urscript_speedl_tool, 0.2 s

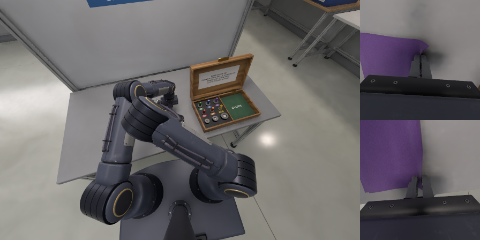R -21 764 311, 0 100 0, 97 0 22, 9. L -72 765 535, -1 100 -1, 97 1 22, 2. Base. Head -9 60. Camera 780, 0 87 50, 100 0 0

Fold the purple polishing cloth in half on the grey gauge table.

speedl(in_tool([0.000, 0.000, 0.000, 0.00, 0.00, 0.00]), a=5) # right
rq_move(204) # right
speedl(in_tool([0.000, 0.000, 0.000, 0.00, 0.00, 0.00]), a=5) # left
rq_move(204) # left
set_base([0.000, 0.000, 0.00])
set_head([0.00, 0.00])
